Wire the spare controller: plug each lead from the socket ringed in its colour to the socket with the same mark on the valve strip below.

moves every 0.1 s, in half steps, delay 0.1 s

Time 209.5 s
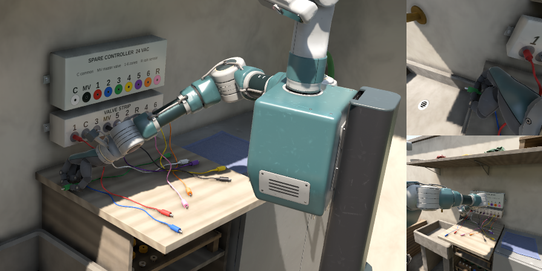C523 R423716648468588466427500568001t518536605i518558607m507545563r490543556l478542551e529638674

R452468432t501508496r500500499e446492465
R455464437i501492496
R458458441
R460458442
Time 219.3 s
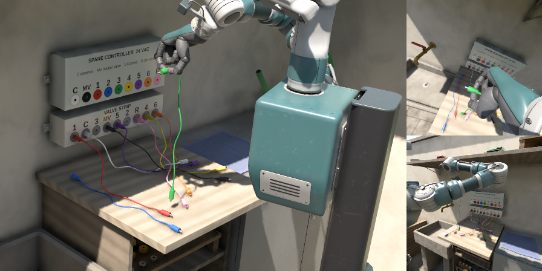C523 R484626634479596482435500576001t518536606i518558607m507545562r490543555l477542551e568595682

R462546559493548511500
R459544565493552513500t500509495i502491495m500500501r500500501e485514503
R459542565497552514500t500511494i502490494
R459542565499552512500t501513493i503488493
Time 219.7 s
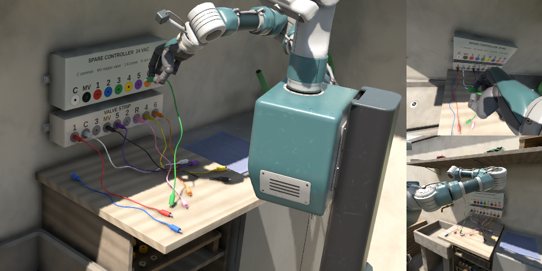C523 R476636647466593487466501594001t518536606i518558607m507545562r490543556l477542551e565599683

R459544565500552508500t502515492i503486492
R459548565500550508500t503516490i501485490
R461550563500548508500t504518488i499484489
R463556557501544506500e454514494
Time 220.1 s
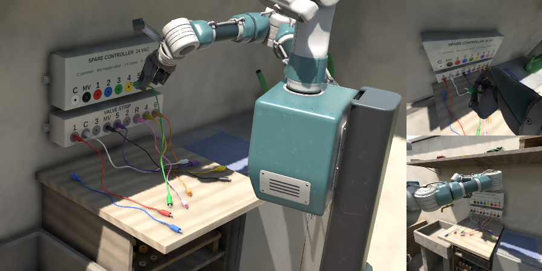C523 R466646662457590501502501600000t517536605i519558607m507545563r490543556l477542551e556602682

R464560551503540505500t503518489e449514491
R464564549503536505500
R467568548501536504500
R468570542500534502500t503516490i502485491
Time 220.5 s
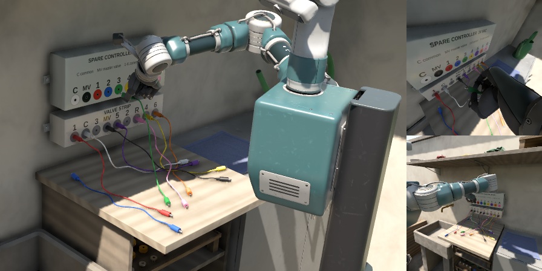C523 R458660675456589514531500595000t517536605i519558607m507545563r490543556l477542551e545606681

R469568536500530502500t504518489i503483490
R473568529499524504500e458532486
R476570523497520505500e466532488
R479570520495520505500t503518489e470538489
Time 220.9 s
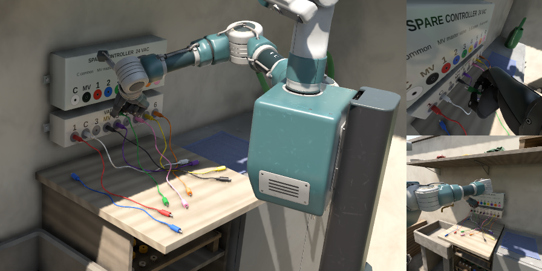C523 R451675683458588522550502586000t518536605i518558607m507545563r490543556l477542551e535613678

R479570520493518505500e470538487
R477564519495516505500t502516490i503485491e469536485
R479552520497516503500t502517489i503484490e469532485
R480536518500514502500t503518489
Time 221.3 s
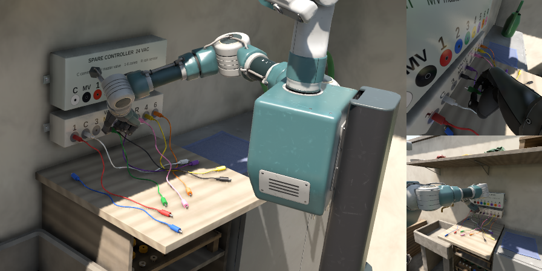C523 R446690688458588523561508579000t518536605i519558607m507545563r490543556l477542551e528621675

R480524514500510502500t503516490i503485490r500500499
R486510509500506502500t502512493i501489493m500500499l501500499
R495506505t501508496i501493496r500501499
hold
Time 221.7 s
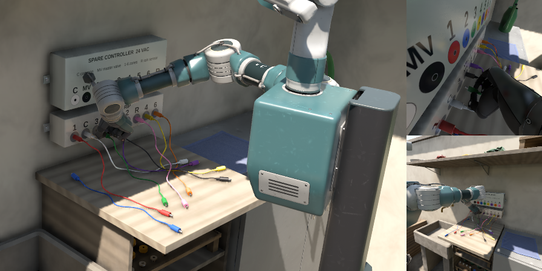C523 R443695691459588526566509574000t518536605i518558607m507545562r490543555l478542551e523625672

Ri502492496
Rm500500501
hold
hold
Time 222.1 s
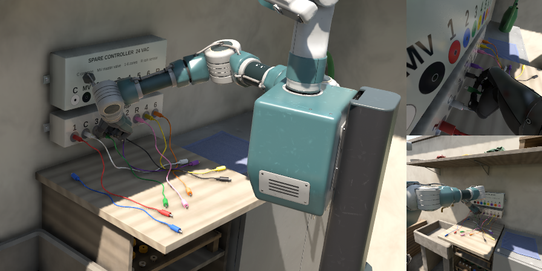C523 R443695692459588526566509574001t518536606i519558607m507545562r490544555l478542550e523625672

hold
R500498498
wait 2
R500498498
R498496502497502495500
R493494503494502490500
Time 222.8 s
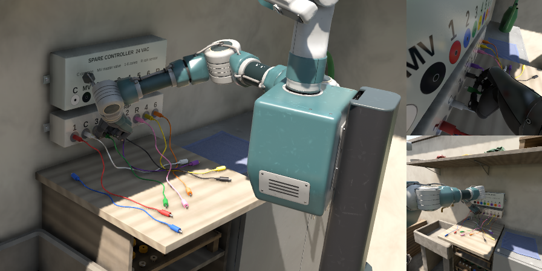C523 R442695692460588525566509574001t518536606i519558607m507545563r490544555l478542550e523625672

R491494504490502490500t501511495i501490495r500499501l500499501
R493496503490502492500t501509495i501491495
R495496503
R495496503
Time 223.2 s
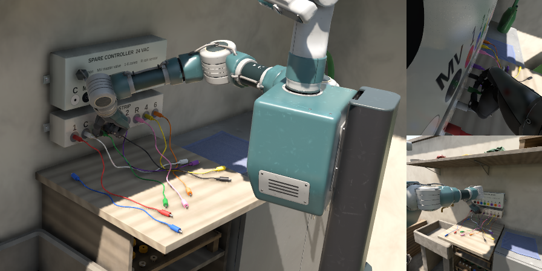C523 R441694693466592520568509573001t517536606i519558607m507545563r490543556l478542551e520626669

R495498503503500503500t502510495i501490495
R497500503507500506500t502513494i502488494
R497500503510500510500t502515492i502486492
R495498505510502510500t503517490i502484490
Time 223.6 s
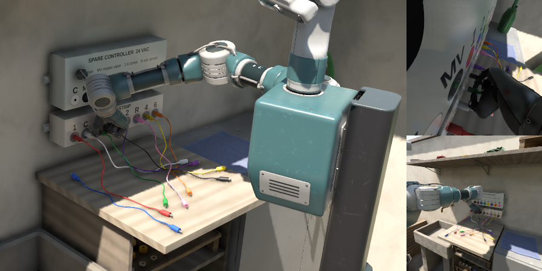C523 R440694693464591523568509573001t517536606i522559608m507545563r490543556l478541551e519626669

R493500505506500508500t503518489i500482487
R495500505505500505500t505520488i502480486
R495502503
R495504503
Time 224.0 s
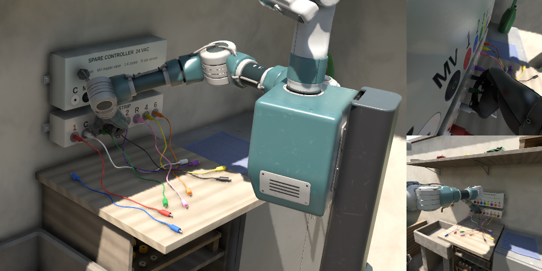C523 R439693694460588528568508572000t515537605i518559608m507545563r490543556l478541551e520626669

hold
hold
R495502503
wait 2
R493502503
R493502505
R490502506
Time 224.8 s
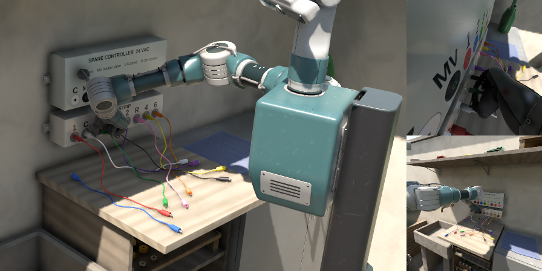C523 R439693694460588528569508572000t515537605i518559608m507545563r490543556l478541551e519626669

R490502508
R488502508
R488502508
hold
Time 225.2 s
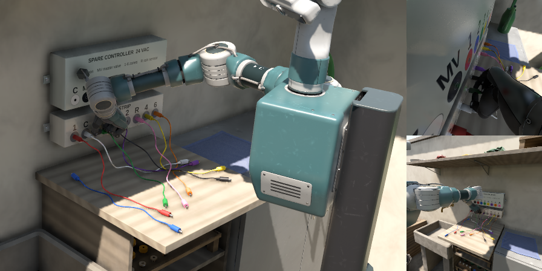C523 R439693694461588528569508572000t514537605i518559608m507545563r490543556l478541551e519627668

hold
hold
R490502506t506517490i504482488m500500501r500500501
R493502505t505507496i502491494m500499505r500500503l501500501
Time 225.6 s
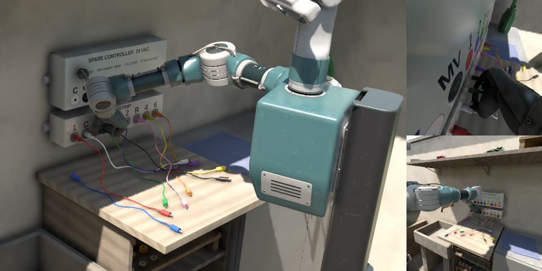C523 R439693695461588528569508572000t514537605i518559608m507545563r490543556l478541551e518627668

R495500503t504496502i500502499m500498508r500498507l501498505
R498500502500500500500t504493501i500505499m500500506r500498508l501498508
R503498497500500498500t503492502i499506500m500500503
R510498490503498497500t501494501i499506501m500500502r500499503e500490502
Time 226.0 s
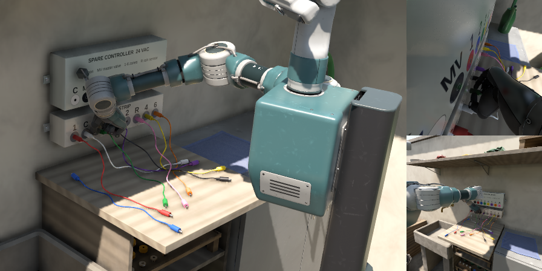C523 R438693695460587528569508572003t517534606i518560607m507544570r490541563l479539556e519626669

R520498484508496494500t500495501i499505501m499500504
R525496481510496492500r500500501
R522500482510498494500i499503501m500500502
R513504487t499502500i500498501
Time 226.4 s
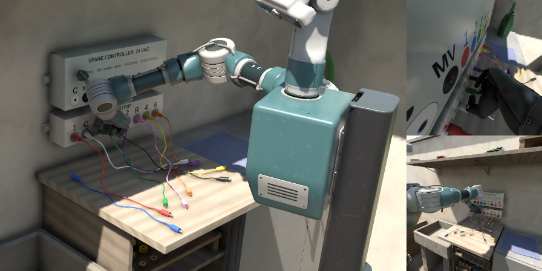C523 R441693693463588531567502574012t518528607i518566608m506544574r490540566l479539559e519624669

Rt499505499i500495500
R499500494i501495500
Rt500504500i501494500
R498498498t500502500i501495500
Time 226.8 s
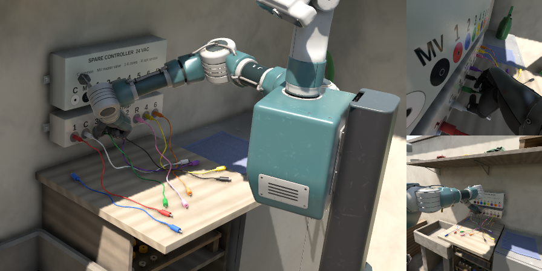C523 R443693692464587533567500574007t517531606i518562608m506544574r490540566l479539559e519625669

Ri500494500
Rt500502500i500494500
R498500498t500503500i501494499
R496502501t500499500i500498499
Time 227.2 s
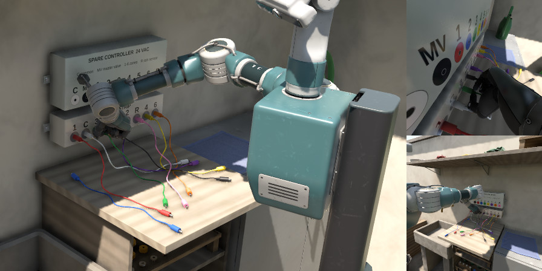C523 R442693692464587533567500574001t517534607i518556609m506544574r490540566l479539559e519625669

R493502505t501506496i502493495m500500499r500500498l500500499
R490502506t502513492i503488491m500500497r500500497l500500497
R490498506t503518489i504484489r500500497l501500497
R488498506t503517490m500500497r500500497
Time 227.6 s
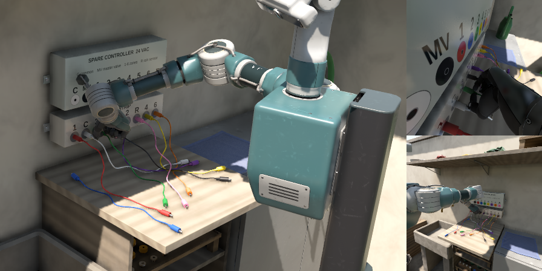C523 R442694692464588533567500574001t516533607i519555608m507544573r490540564l479539558e518625668

R488498506m500500497r500500497l501501498
R488500506m500500497r500500497l500500498
R490502506t505516490i504484489m500500497r500500497l500500498
R490502506m500500497r500500497l500500498
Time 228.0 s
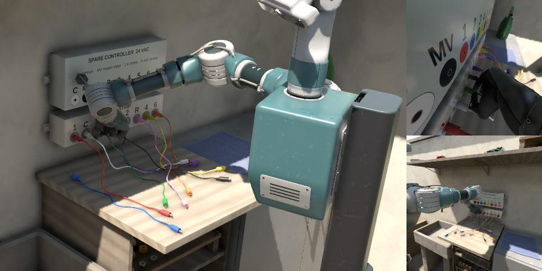C523 R441694693464588532567500574000t515534607i519556608m507544569r490540561l479540555e518626668

R492500506
Rm500500497r500501498l500501498
R493498503
hold
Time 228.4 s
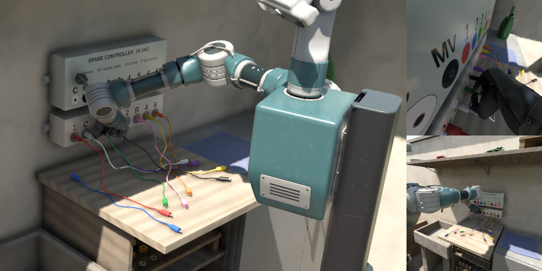C523 R440694694464588532567500574000t514534606i519556608m507544565r490540558l479540553e518626668

Rt506516490m500501498r499501499l500501499
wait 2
R496498501t504509495i502491495
R498498500t499500500i500499500m500499501r501500500
Rt500499500i500501500
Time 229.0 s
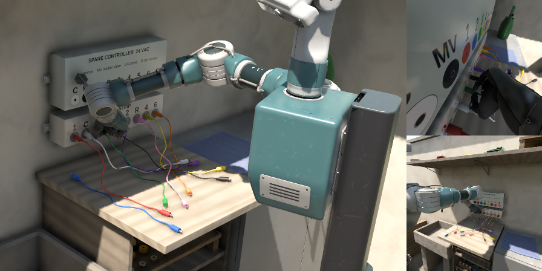C523 R440694694464588532567500574001t514534606i519556608m507545562r490542556l478542551e518626668

Rt500498500i500502500
R500498498t501497501i500502500
R503498495t501496501i499502500
R509492488t503492500i499508499m500500504r499500503l500500502
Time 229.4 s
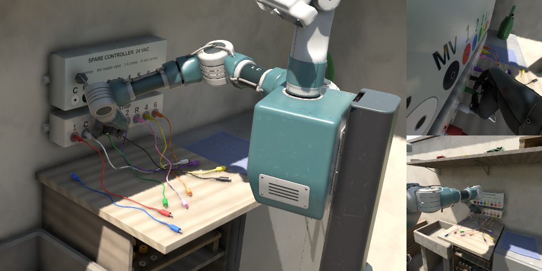C523 R440694694464587532567500574002t513534606i519558608m507544563r491542557l478542551e518626668

R515482477t504491500i499509499m500500506r499499504l500498505
R516470458500498498500t503492501i499505500m500500506l500499503
R511464443500494498500t502498500i500501500m500500506r500499505l501498505
R497466423498494498500t500503500m499500505r500500504
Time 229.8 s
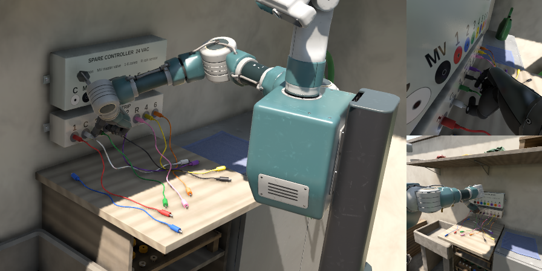C523 R443690688464588532566500575015t517525607i517566608m507544570r490541561l478540555e520624670

R479472411498496498500t500504500r500500504e465488472
R460490405500500498500l500500502e445500453
R449508407500506500500m500500501r500500502e429514435
R446526412500512500500e429526425
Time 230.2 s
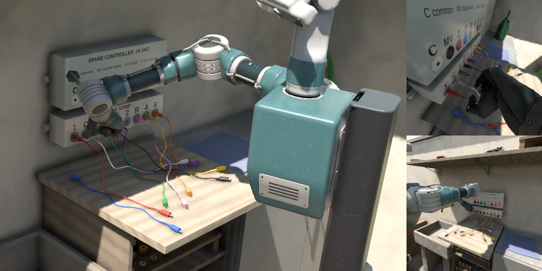C523 R437686670465588531565499576011t518528607i518566608m506543574r490540565l479539559e513621664

R448536423500512500500
R461552446500512500500
R478572470500510500500
R491580494500508502500
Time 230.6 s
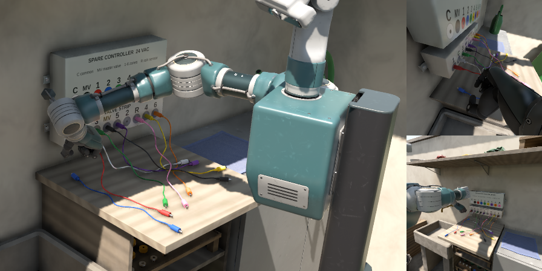C523 R427696656468589534572499570011t518529607i518566608m506543574r490540566l478539560e500629648

R500576510
R506560526500502500500e500534490
R510542537500502500500e502518498
R511526541e506512508
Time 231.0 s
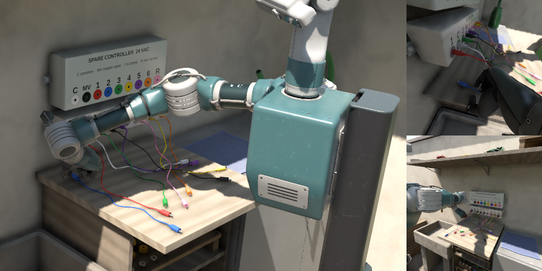C523 R427711659469589535574500567011t518529606i518566608m506543574r490540566l479539560e498639643

R512520540e511514513
R510514529
R507506516
R503500505
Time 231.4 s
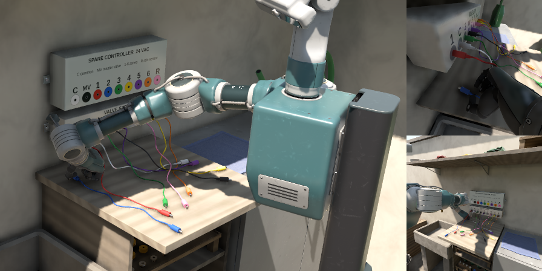C523 R429715667469589535574500567011t518529606i518566608m506543574r490540566l479539560e500641646

hold
hold
R498502502502498500500e495500487
R493506505502496500500
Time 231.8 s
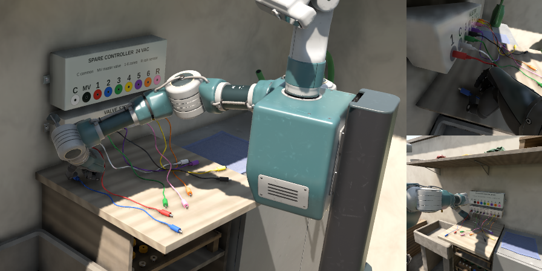C523 R429715668469588535574500567011t518529606i518566608m506543574r490540566l479539560e500641646

R488512508502496500500
R490518510500494500500
R492518506
R498516502t500502500i500497500
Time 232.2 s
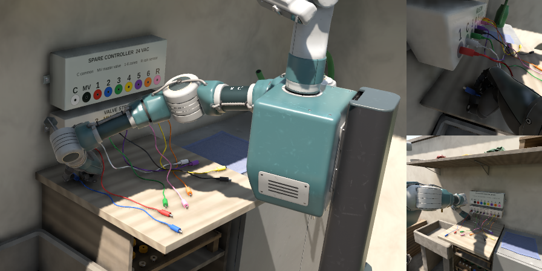C523 R427718670468588534572500570011t518529606i518566608m506543574r490540566l479539560e499643643

R500512498t500501499i500498499r500500499
R501508496t500501500i500498500r500499500
Rt500501499i500498499r500500499
Rt500503499i501496499m500500498r500500498l500500498
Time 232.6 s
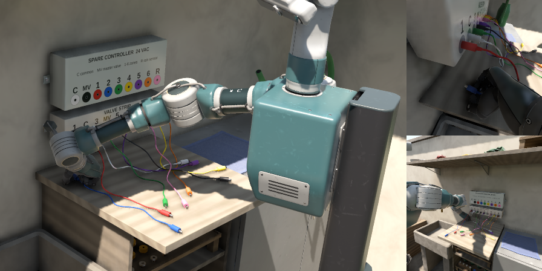C523 R426721670467588534572500570009t518530606i518564607m506543574r490540566l479539560e499645641

R502502498t500505498i501494498m500500497r500500497l501500497
Rt500505499m500500497r500500497
Rt500504499i500496499m500500497r500500497l501501497
Rt500504499m500500497r500500497
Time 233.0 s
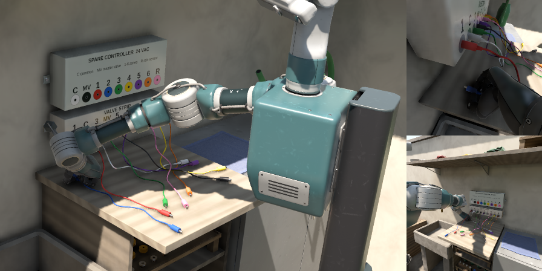C523 R426721670467588534572500570003t518534604i519559606m506543571r490540563l479539557e499645641

Ri501496499m500500497r500500497l500500498
Rt500504499m500500497r500501497l500500498
Ri501495499m500500497l500500498
Rt500505499m500500497r500501498l500501498
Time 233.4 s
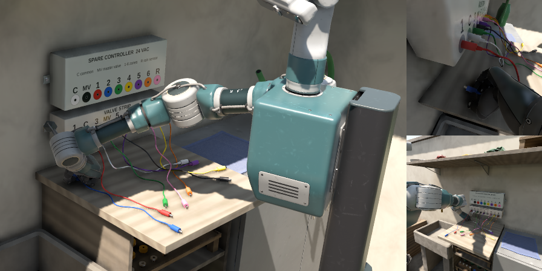C523 R426721670467588534572500570001t518535605i519559606m506543567r490541559l479540554e499645641

hold
Rt500507498i501493497m500501498r500501499l500501499
R501498494500498500500t501513494i502488494m500501499r500502499
R500490490500494500500t502518490i503483490
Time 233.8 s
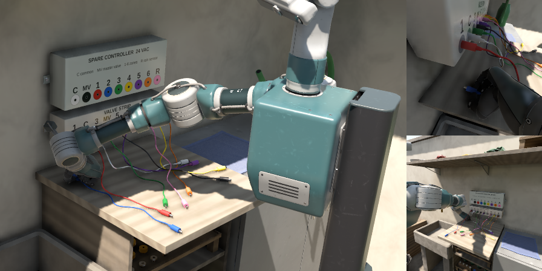C523 R426721670467588534572500570001t518535605i519558607m506544564r490542557l478541552e499645641

R497478477500488500500i503483489
R493468466502482500500t502515492i502486491m500501499r499501499l500501499
R486464452502478500500t502510495i502490494m500501498r499501498
R480460444500476500500t501508497i501491496e503486507
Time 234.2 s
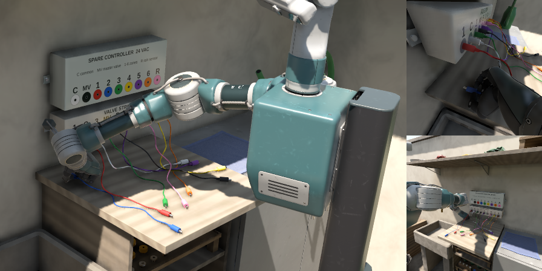C523 R425716665464588531564499577001t518536605i520558607m506545563r490543556l478542551e500642644

R481450447498478500500t501508496e502480509
R487438458500480500500e501466513
R490420471500482500500e506454520
R496408481500484500500e511444525
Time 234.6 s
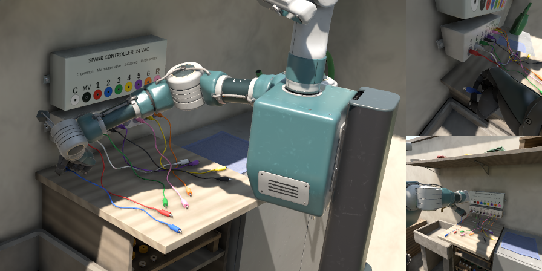C523 R421705655460588524551499586001t517536606i519558608m506545562r490544555l478542551e500636647

R501402488500486500500e513440525
R502404490500488500500e513444523
R503406497500492500500e516452520
R505408503500496500500e513454515
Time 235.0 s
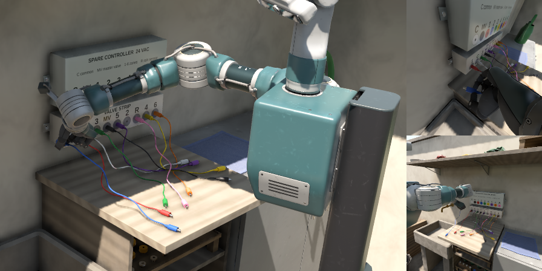C523 R420684653457588520542500591001t517535606i519558608m506545562r490544555l478542551e503624653

R509412506500498500500e513454513
R510414508e514448509
R508412508e513446505
R508414510e515454505
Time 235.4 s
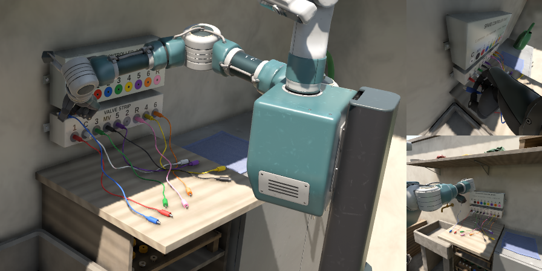C523 R422666655457588519540500591001t517535606i519558608m506545562r490544555l478542551e506613656

R508418508e513464505
R509430506e512468503
R505450503t503509496i501492495m500500501
R504468501
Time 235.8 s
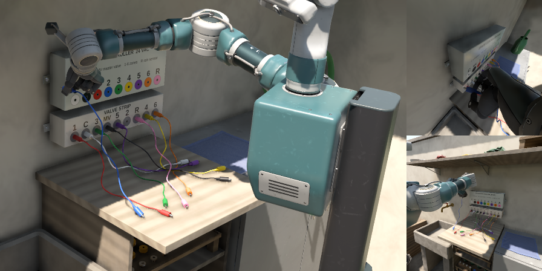C523 R423649657457588519540500591001t517536606i519558608m506545562r490544555l478542551e510604657

R502486500
hold
hold
hold
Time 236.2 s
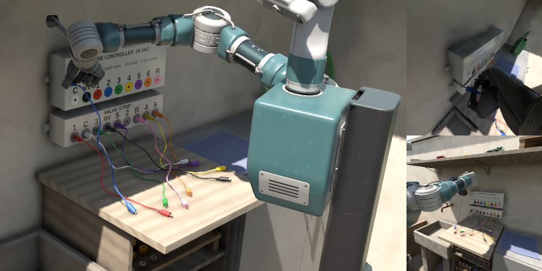C523 R424647657457588519540500591001t518535606i519558608m506545563r490544555l478542551e510602657

hold
hold
R511502505
R523506517500502500500
R543514538500504500500
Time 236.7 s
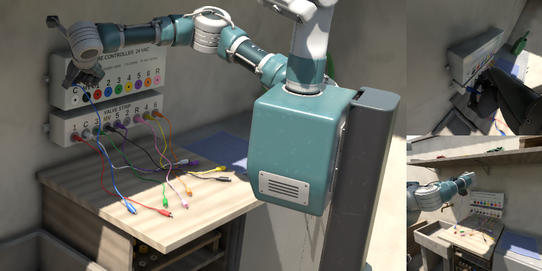C523 R424647658457588519541500591001t518535606i519558608m506545563r490544555l478542551e511602658

R561522559500506500500e551508548
R574530572500508500500e563510555
R577534575500508500500e568516554
R574546572500508498500e565522547
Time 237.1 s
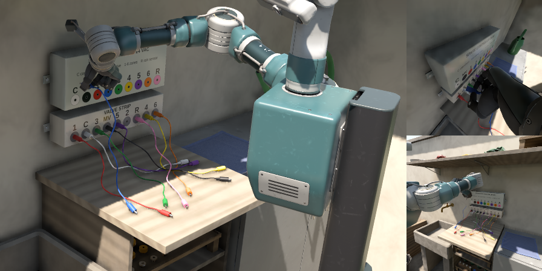C523 R436652670457588521545500590001t519535606i519558608m506545563r490544555l478542551e521604668

R571554569500510498500
R567560568500512500500
R565566568500512500500
R559570567498512500500e550532526
